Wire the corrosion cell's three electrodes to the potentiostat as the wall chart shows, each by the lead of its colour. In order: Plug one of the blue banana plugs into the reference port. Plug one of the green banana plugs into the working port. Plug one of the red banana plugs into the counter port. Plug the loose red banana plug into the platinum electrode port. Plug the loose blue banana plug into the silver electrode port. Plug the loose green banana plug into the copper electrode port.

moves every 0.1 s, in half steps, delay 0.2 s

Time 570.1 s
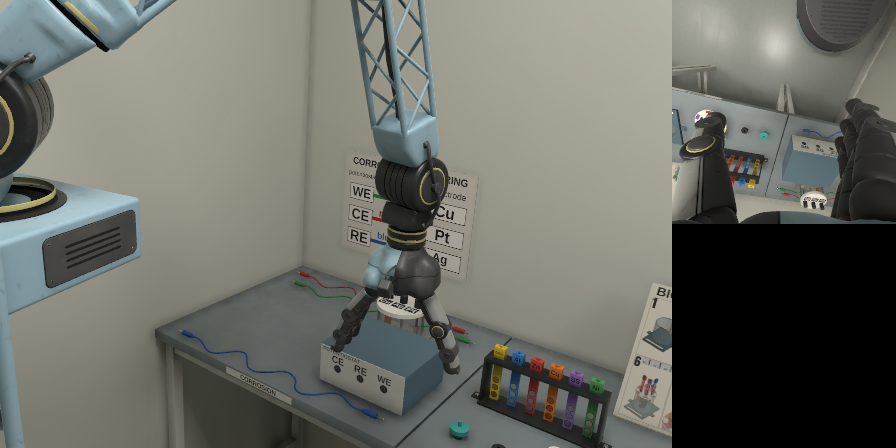C519 R533630478500600500410500544152t500408676i530590678m500590678r470590678e498454453

hold
Ri500503499r500503499
Ri500513494r500513494
Ri500520490r500520490
Ri500528483r500528483
Ri500522485r500522485
Ri500512490r500512490
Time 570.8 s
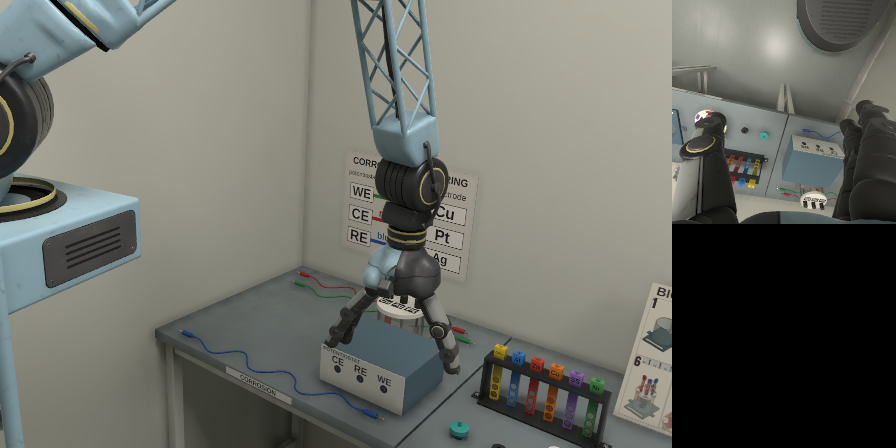C519 R533630478500600500410500544152t500408676i530605671m500590678r470605671e498454453

Ri500506494r500506494
Ri500504496r500504496
Ri500505495r500505495
R494496503t500504500m500497500
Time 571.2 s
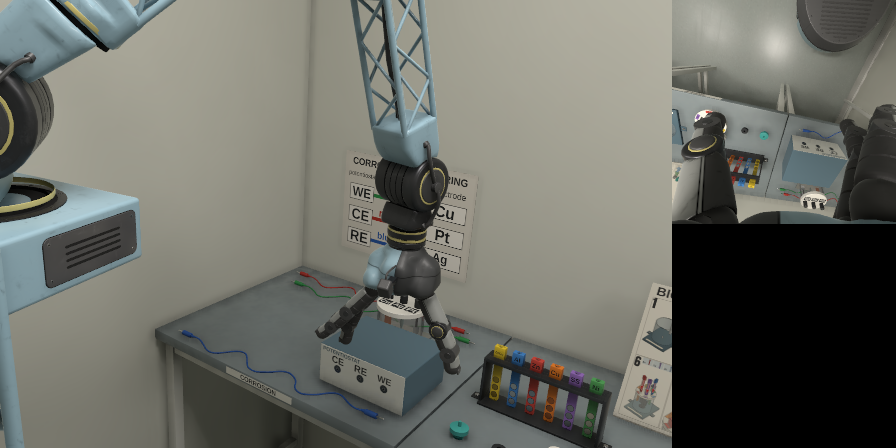C519 R533630478500600500410500544152t500407676i530619662m500590678r470619662e498454453

R485492510500502500500t500507500m500493500
R473482522500508500500t500510500m500490500
R460474533502518501500t500511500m500490500
R450468539502530501500t500510499m500490499
R445466539504538502500t500508499m500490499
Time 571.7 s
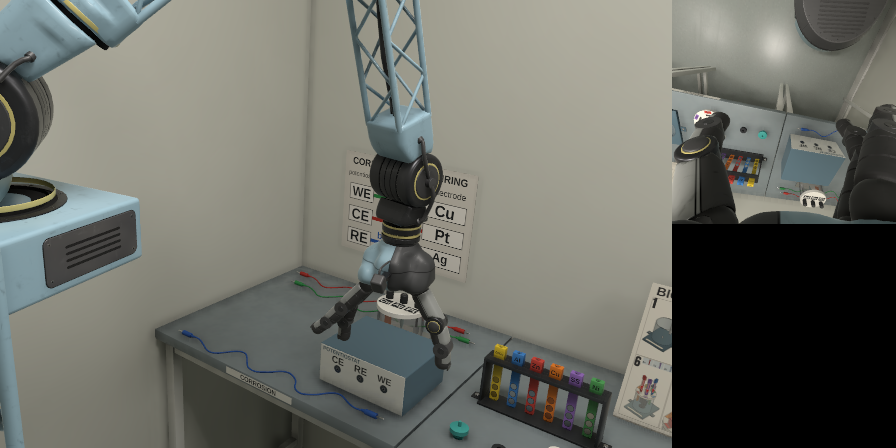C519 R530628480500600500412500547145t500414676i530619662m500583679r470619662e495452455

R444466541504544500500t500506499m500489499
R446466541504546500500t500506500m500489500
R446466541504544502500t500507500m500489500
R446468541504544502500t500508500m500489500
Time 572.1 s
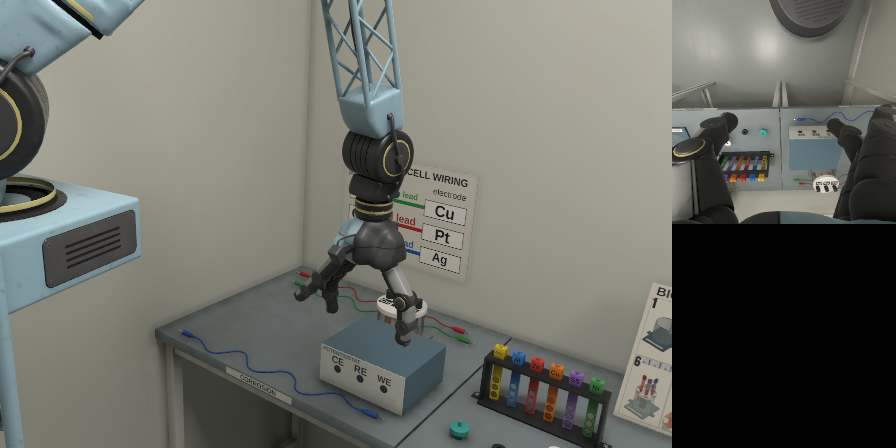C519 R519621488500600502427498569122t500425676i530619662m500570678r470619662e486445461

R446468541504544502500t500508500m500489500
R444466541504544502500t500509500m500489500
R444466541504544502500t500509500m500488498
R444466541504544502500t500509500m500488493
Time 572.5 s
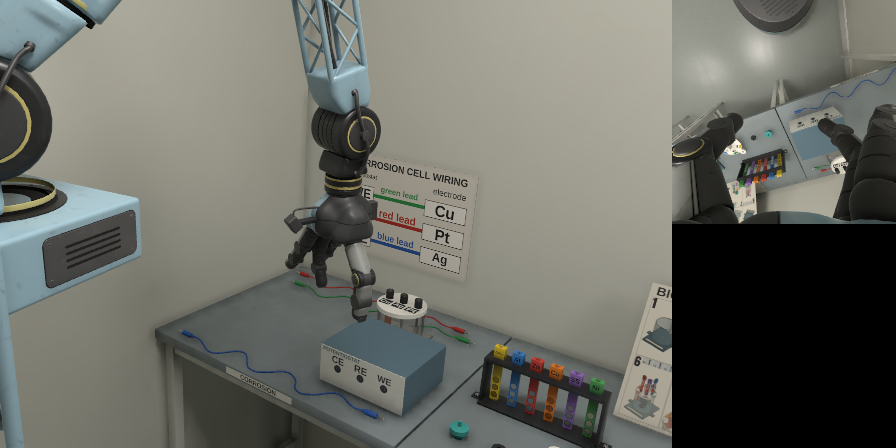C519 R508614498501600505455496589101t500432676i530619662m500556678r470619662e474438467

R446466541504546502500t500509500m500488488
R446466541504544502500t500509500m500489485
R446466541504544502500t500509500m500490489
R444466541504544502500t500509496m500490494
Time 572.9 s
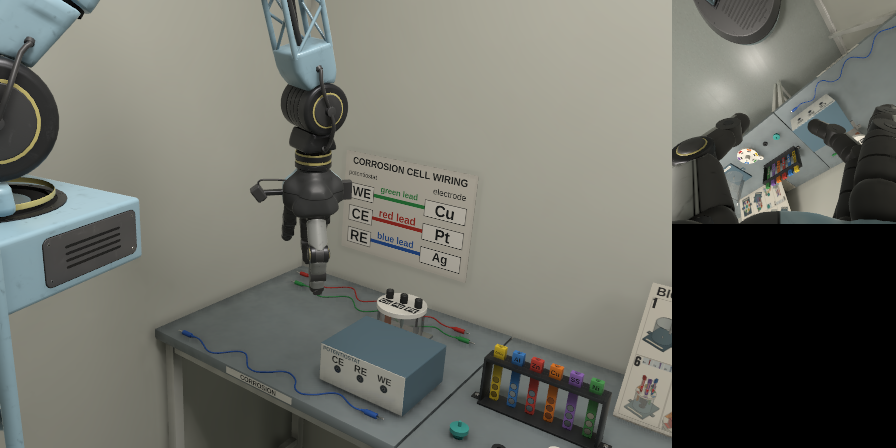C519 R495606508502600507492493599073t500443676i530619662m500539669r470619662e456430473

R444466541504544502500t500510491m500490498
R446466541504544500500t500511486m500490499e433478507
R446466541504546500500t500511485m500495500e439480499
R444468541504546502500t500511489m500495500e443482497
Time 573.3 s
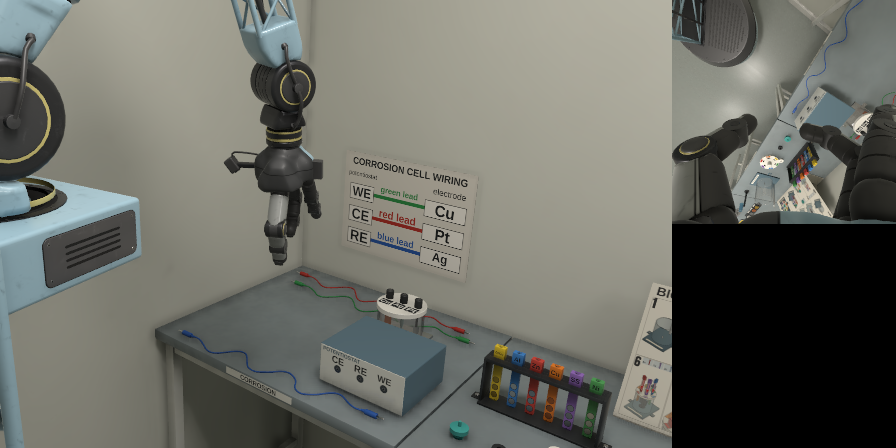C519 R483599517504600509525490596048t500455671i530619662m500527660r470619662e441425476

R446468541504540502500t500509494e443484497
R449468541504530502500t500507499m500498500
R457472534502520501500t500506501
R471482521500510500500t500506501
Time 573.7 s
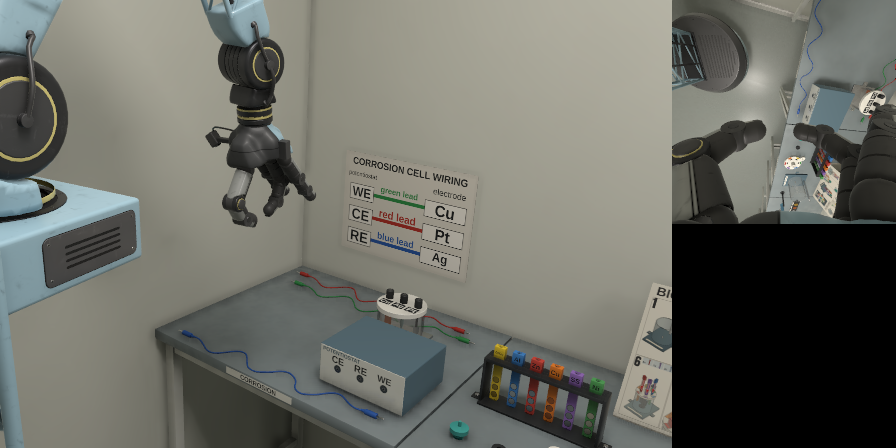C519 R473592524507599510551488585031t500467657i530619662m500521660r470619662e431422476

R484490512t500506500
R494496506t500505500
R499498502t500501499i500505496m500497499r500505496
Rt500503498i500502498m500492497r500502498
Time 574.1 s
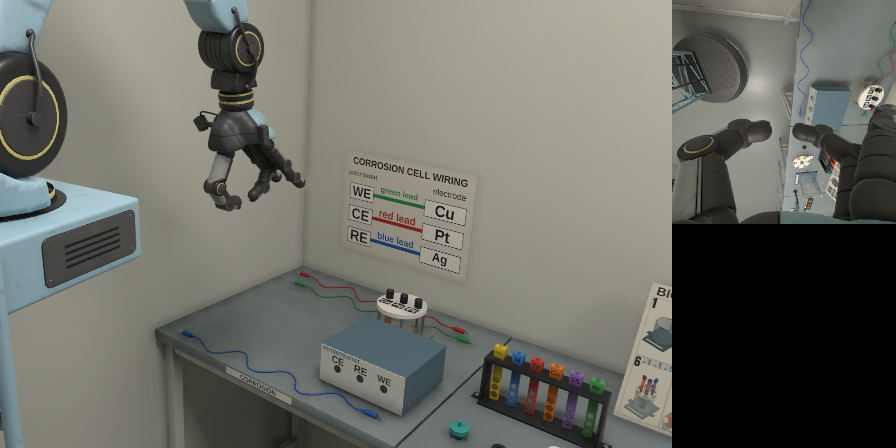C519 R466588530508599510559488579024t500474658i530619662m500521660r470619662e424420475

Rt500502500i500505495m500501500r500505495
Ri500505496m500503501r500505496
Ri500503497r500503497
Ri500505496m500502501r500505496 B504500500
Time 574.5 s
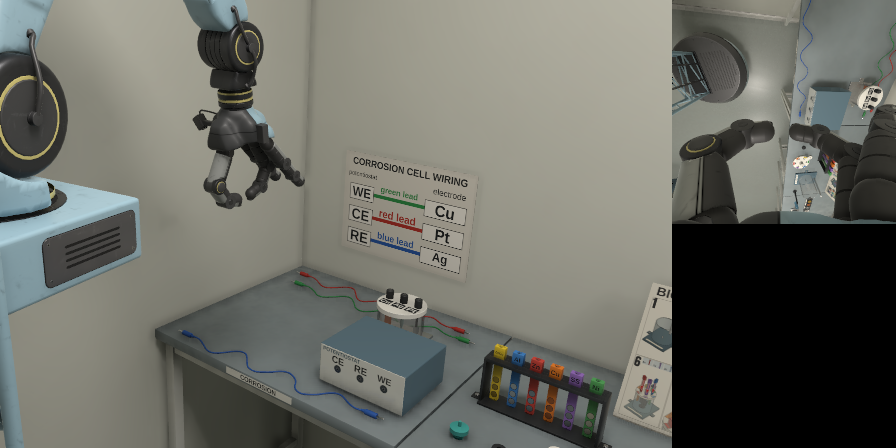C519 R466588530508599510559488580016t500477657i530619662m500516658r470619662e423420475

B515500500
B530500500
B544500499
B553500499
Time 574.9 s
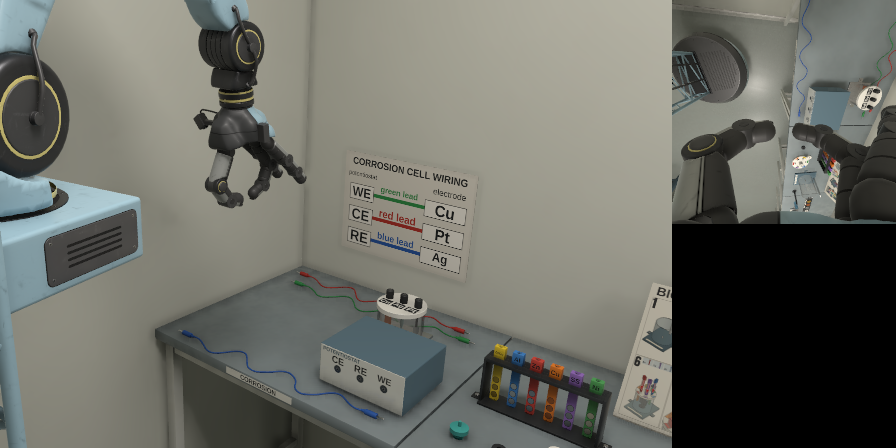C519 R466587531508599510559487580020t500477658i530624658m500521660r470624658e425420477

B558500499
B559500500
B556500500
B548500500
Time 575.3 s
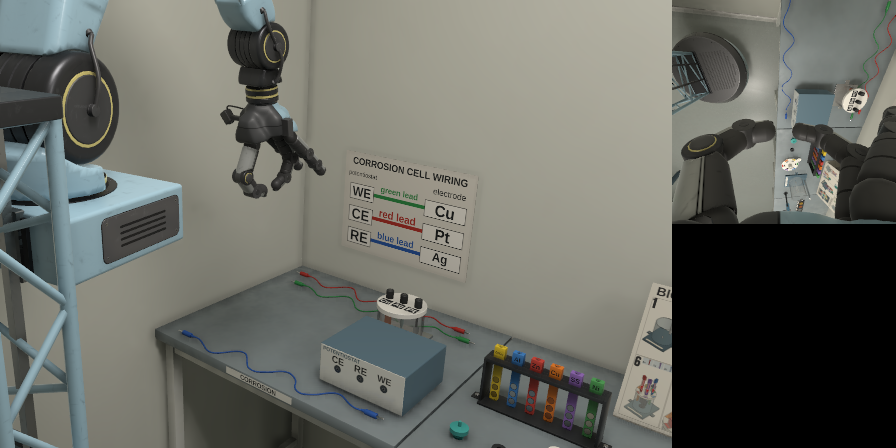C519 R476588551508599510559488580020t500477658i530625657m500521660r470625657e434420497

B536500499
B521500499
hold
hold
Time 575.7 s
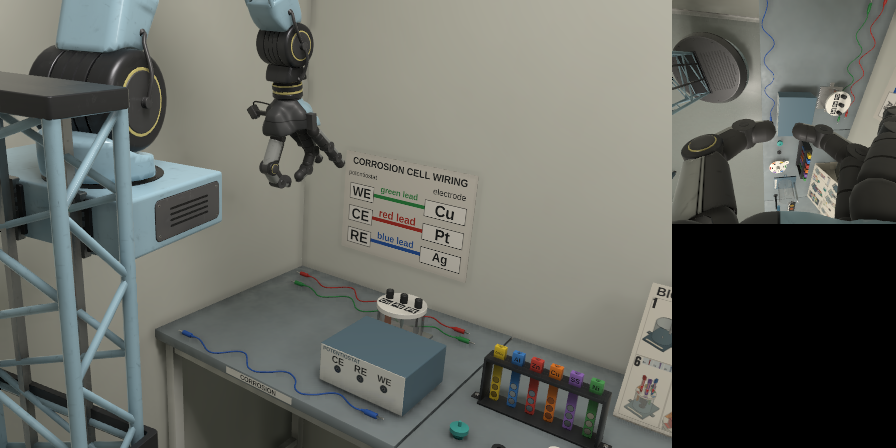C519 R486588570508599509559488580020t500477658i530625657m500521660r470625657e443420515

hold
hold
hold
hold
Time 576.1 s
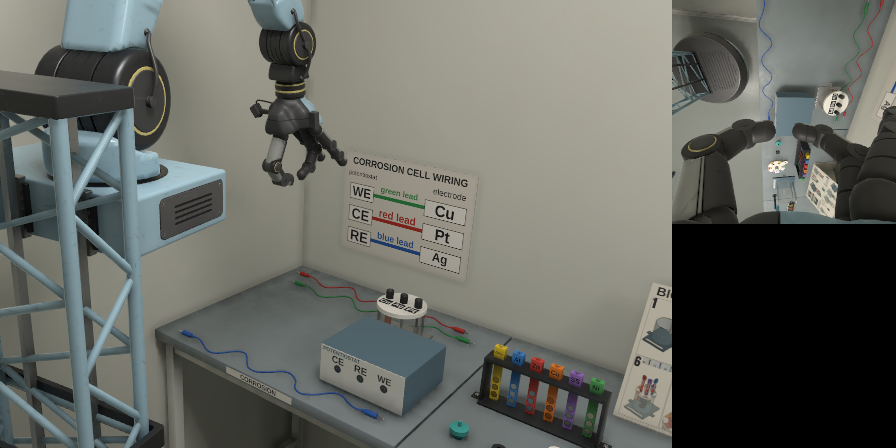C519 R486588571508599510559488579020t500477658i530625657m500521660r470625657e444420517

hold
hold
R500506500
R500512500e500512500
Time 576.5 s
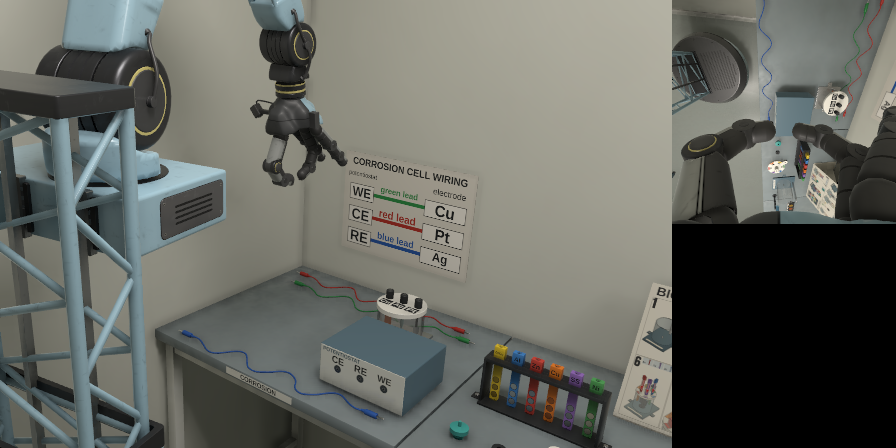C519 R486588571508599510559488579020t500477658i530625657m500521660r470625657e444420517

R500518500e499520497
R500524500e497526496
R500530500e498530499
R500536500e500538500
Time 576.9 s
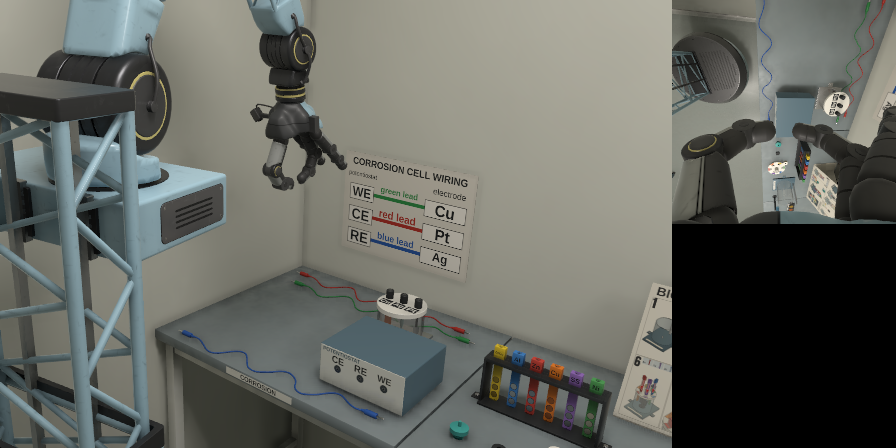C519 R486590571508599510559488580020t500477658i530625657m500521660r470625657e444423517

R500542500e502542501
R500548500e504544505
R500552500e505546507
R500548500e503544504
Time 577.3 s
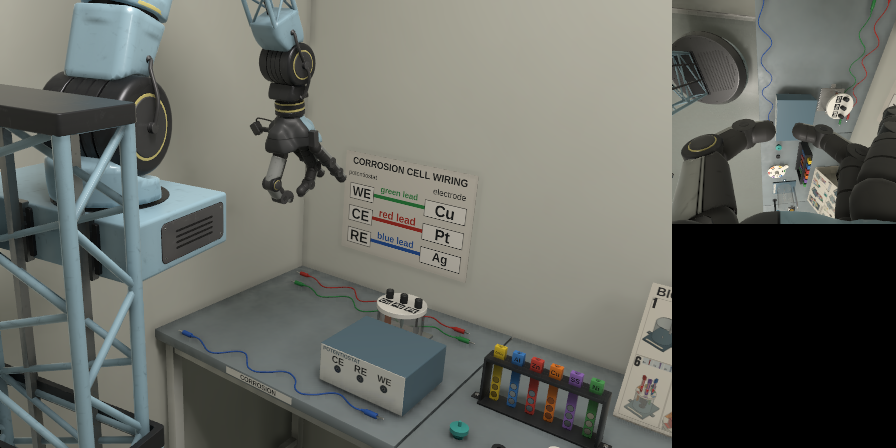C519 R486598571508599510559488580020t500477658i530625657m500521660r470625657e444430517

R500544500e499542502
R500540500e498542499
R500540500e499542497
R500540500e499542497
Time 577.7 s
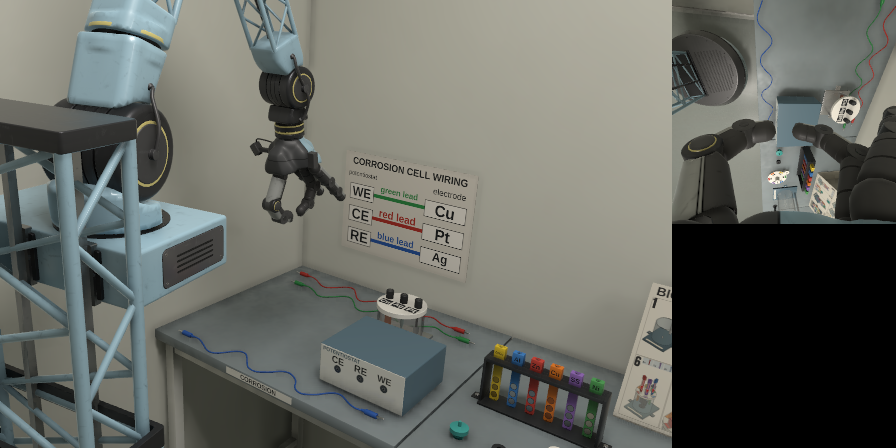C519 R486609571508599510559488579020t500477658i530625657m500521660r470625657e445440518

R500542500e500542500
R500544500e502542501
R500542500e500542500
R501542498e498542499
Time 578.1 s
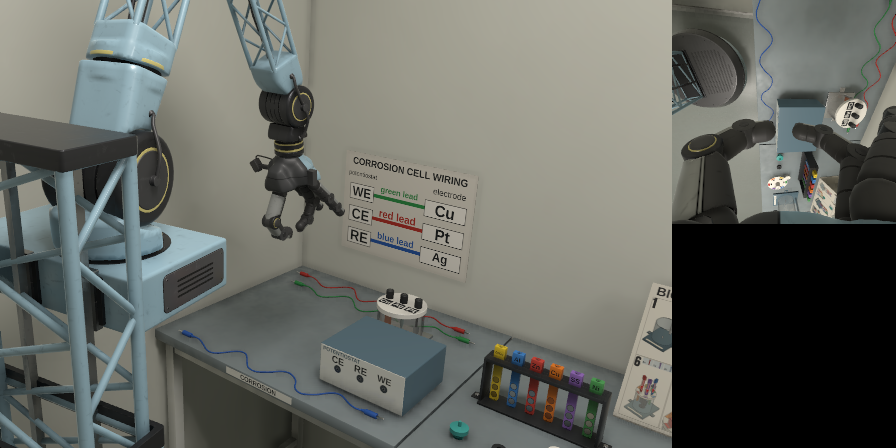C519 R486618571508599510559488579020t500477658i530625657m500521660r470625657e445449518

R498540499e499542497
R498542499e500542500
R500542500e500542500
R500540500e500542500
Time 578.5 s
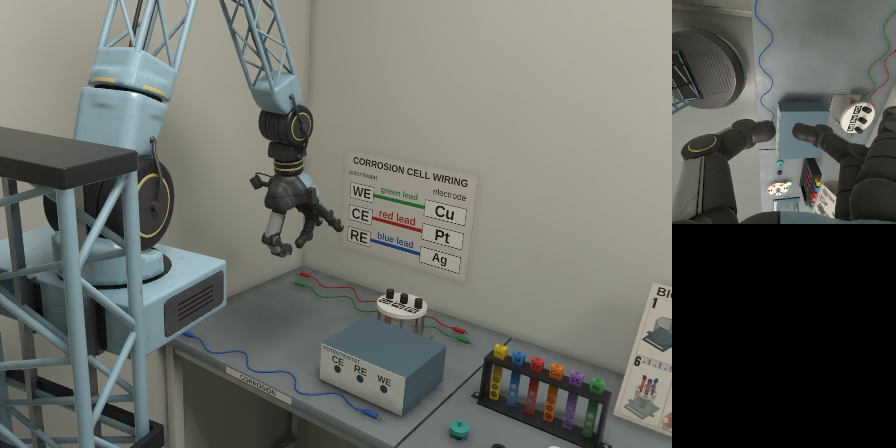C519 R486627571508599510559488580020t500477658i530625657m500521660r470625657e445458518

R500540500e498540499
R500540500e498540499
R500544500e502542501
R500542500e500542500
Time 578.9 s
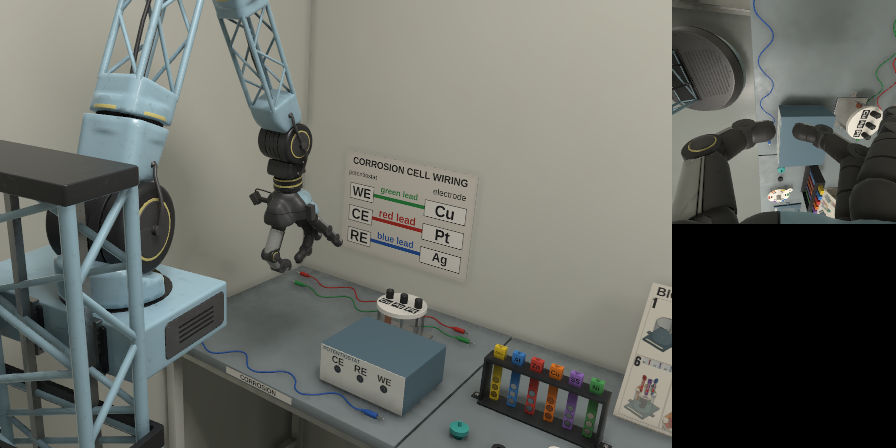C519 R486637571508599510559488580020t500477658i530625657m500521660r470625657e445470518

R501540498e499542497
R500542500e500542500
R500542500e500542500
R500542500e500542500
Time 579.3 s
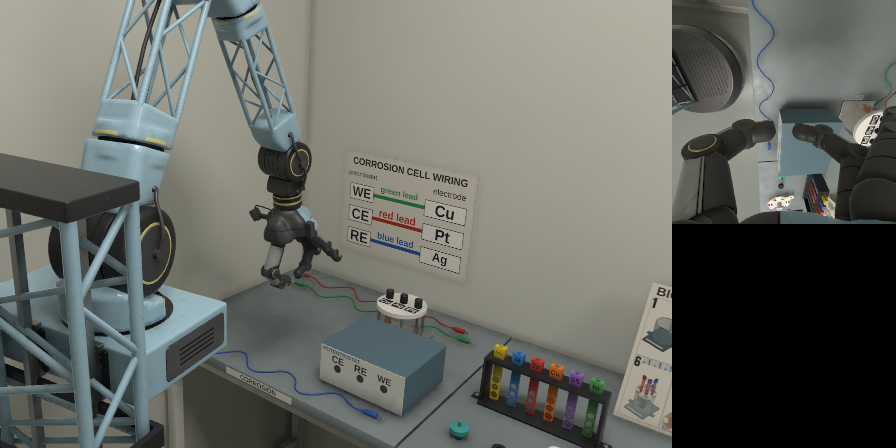C519 R486646571508599510559488580020t500477658i530625657m500521660r470625657e445479518

R500540500e498542499
R500542500e500542500
R500542500e500542500
R501540498e499540497
